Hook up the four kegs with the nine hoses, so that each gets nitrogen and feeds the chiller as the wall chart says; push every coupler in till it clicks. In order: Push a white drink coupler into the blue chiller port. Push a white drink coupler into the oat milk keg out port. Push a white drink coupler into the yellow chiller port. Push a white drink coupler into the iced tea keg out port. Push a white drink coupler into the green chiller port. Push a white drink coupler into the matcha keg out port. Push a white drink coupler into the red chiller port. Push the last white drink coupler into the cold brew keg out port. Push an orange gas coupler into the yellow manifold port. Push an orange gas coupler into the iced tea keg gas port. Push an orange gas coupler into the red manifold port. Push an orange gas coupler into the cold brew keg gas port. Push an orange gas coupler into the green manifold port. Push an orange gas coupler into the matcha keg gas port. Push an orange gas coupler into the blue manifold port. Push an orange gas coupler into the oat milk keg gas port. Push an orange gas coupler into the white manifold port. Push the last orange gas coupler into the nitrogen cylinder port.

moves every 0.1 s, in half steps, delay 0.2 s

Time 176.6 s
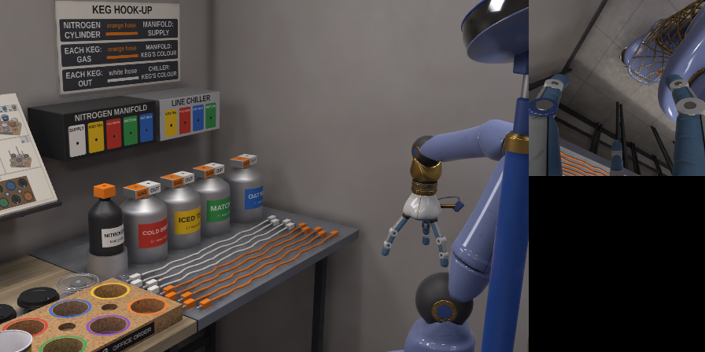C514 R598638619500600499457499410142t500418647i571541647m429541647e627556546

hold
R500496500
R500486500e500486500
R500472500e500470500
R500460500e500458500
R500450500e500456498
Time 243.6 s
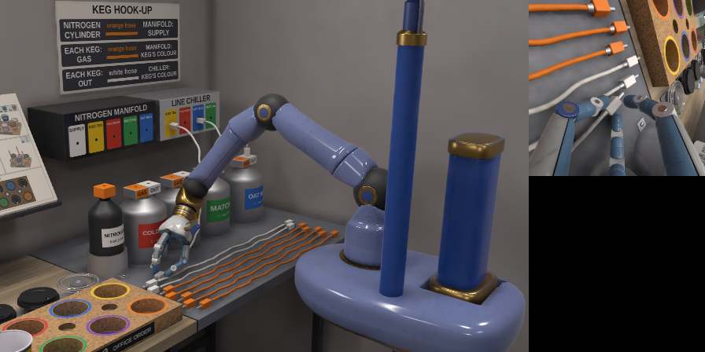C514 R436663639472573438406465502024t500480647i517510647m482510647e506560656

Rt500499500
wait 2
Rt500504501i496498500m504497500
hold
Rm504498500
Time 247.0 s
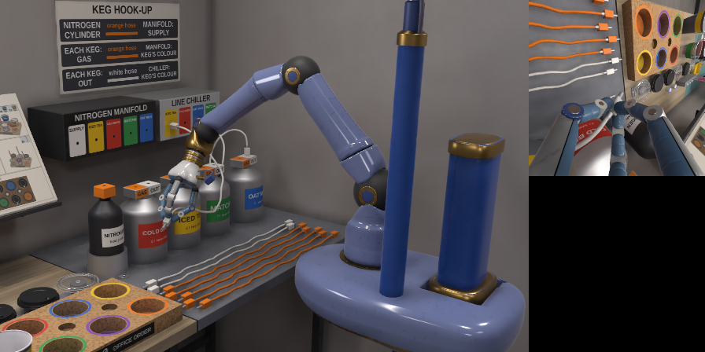C514 R442623647467583455416453474006t500486646i503502642m488509647e525532643

R515428519538476514500t499515492i493497496m518485487
R515432519537476512500t499513493i495498497m516486488
R513434518537476512500i497499498m515486489
R513436522539476512500i496498498m516485488
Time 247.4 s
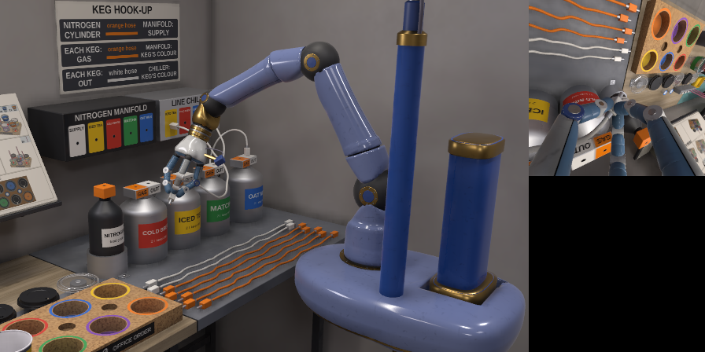C514 R445608651463589472428454448006t500486646i503502642m488509647e535523635

R511440530539476510500i497498498m515486489
R510446540537476508500t499513494
R506456552538476506500t499513494
R504468561540476504500
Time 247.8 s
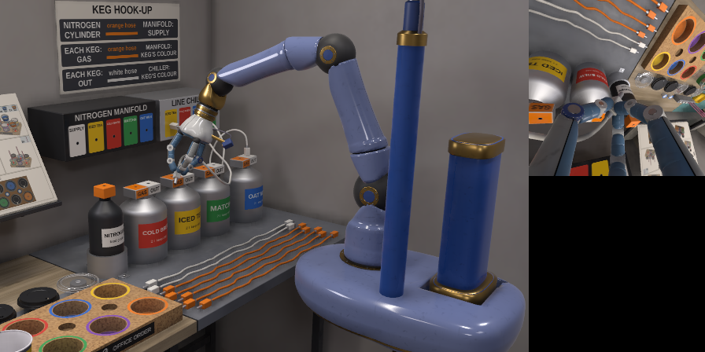C514 R447596658460591490443466426006t500486646i504502642m488509647e543519630

R501478567540476504500
R499488571540478504500t499514492i496498498m516485488
R498494577540478502500t499516491i494497497m518484486
R497496583540478501500t499517490i492496495m520483484
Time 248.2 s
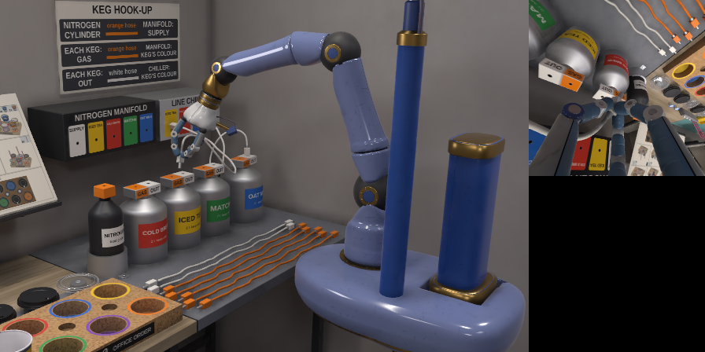C514 R448591672457590508458488410006t500485647i504502642m488509647e545519629

R496496588539478498500t499518490i491495495m521482483
R496498599537480498500t499518490
R495504605531484499500t499517491i492495495m521482484
R490524598520490501500e468522535
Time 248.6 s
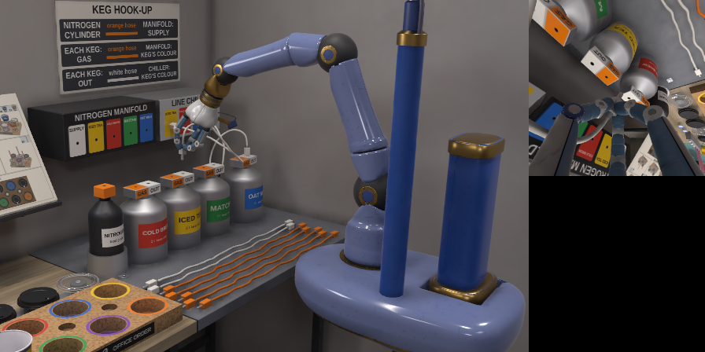C514 R447590691455586524474513405005t500486646i503502642m488509647e542520633

R487546581i488493491m522485486
R488552549
R493542521
R497522504
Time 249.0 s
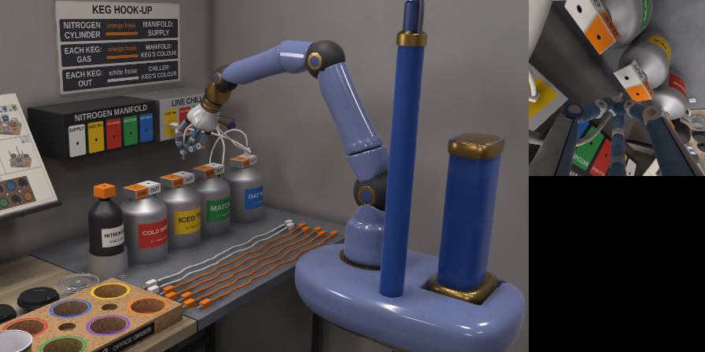C514 R444597708454584529478522405005t500486646i503502642m488509647e536525641

R500508500t500513494i493496496m516488490
hold
hold
Ri493496495
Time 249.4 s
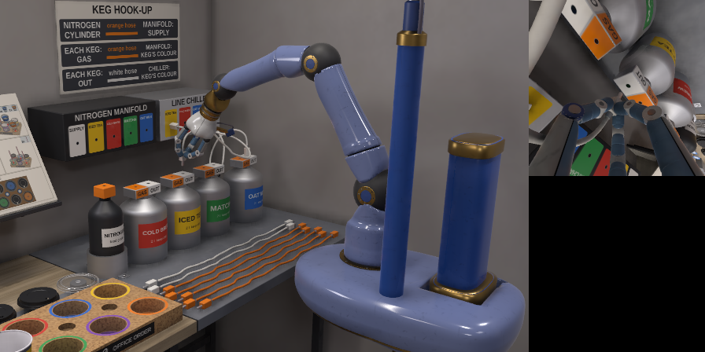C514 R444600709454583530478522405006t500486647i503502643m488509647e535526642

hold
hold
hold
hold
